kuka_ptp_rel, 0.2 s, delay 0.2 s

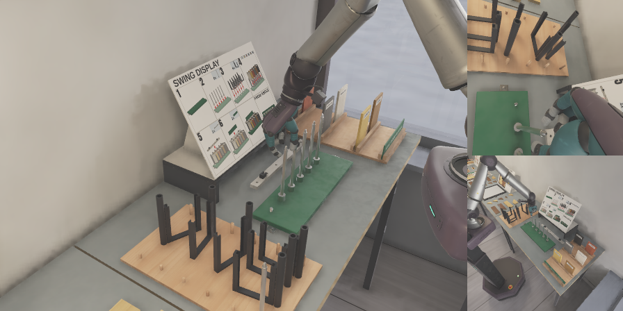R joints 21 42 -19 100 49 41 -105, 457 -226 176, -26 -17 -95, 81 50 -31, 13, tips 15 27 124, 15 67 125, 6 43 74, -10 40 66, -22 39 60. Torso joints 830. Base. Camera 393 773 773, 17 -83 -53, -98 -21 1

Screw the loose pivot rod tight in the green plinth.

PTP_REL {A1 0.10, A2 1.12, A3 1.91, A4 -2.84, A5 -7.83, A6 5.38, A7 -14.68}
GRIP(7.7)
SET_thumb({thumb_x 0.0, thumb_y 4.2, thumb_z 0.0})
SET_index({index_x 0.0, index_y -4.8, index_z 0.0})
SET_little({little_x 0.8, little_y 0.0, little_z -0.1})
